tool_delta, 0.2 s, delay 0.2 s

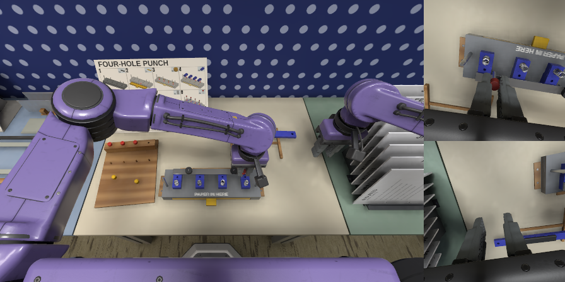R 323 506 290, 0 100 0, -100 0 0, 29. L 100 577 260, -1 100 0, -100 -1 0, 14. Base. Head 0 57. Camera 723, 0 84 54, 100 0 0

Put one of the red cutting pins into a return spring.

R500500500500500500501 L509482498501500500486 B500500500
